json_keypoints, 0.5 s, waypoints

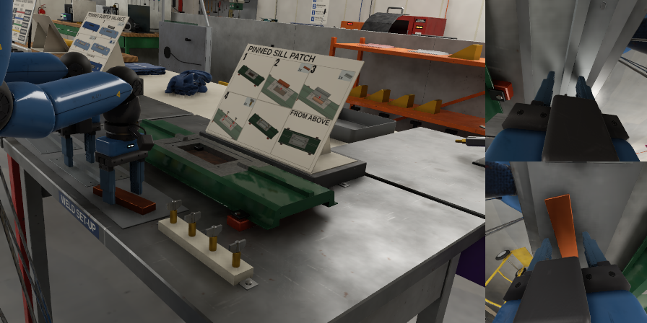R 297 -96 21, 0 0 -100, 97 25 0, 62. L 299 148 21, 0 0 -100, -100 -6 0, 44. Base. Camera -79 -892 399, 63 71 -32, 76 -64 7
{"right": {"points": [297.5, -95.3, 141.5, 257.4, -106.0, 21.7, 336.7, -85.5, 21.3]}, "left": {"points": [298.6, 147.5, 140.7, 266.5, 146.0, 20.7, 330.7, 149.9, 20.7]}, "base": [0.0, 0.0, 0.000]}

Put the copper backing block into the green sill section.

{"right": {"points": [296.9, -96.0, 135.5, 287.2, -98.1, 15.5, 306.9, -93.3, 15.5]}, "left": {"points": [298.4, 147.6, 136.7, 288.6, 147.4, 16.7, 308.6, 148.6, 16.7]}, "base": [0.6, 0.5, 0.000]}
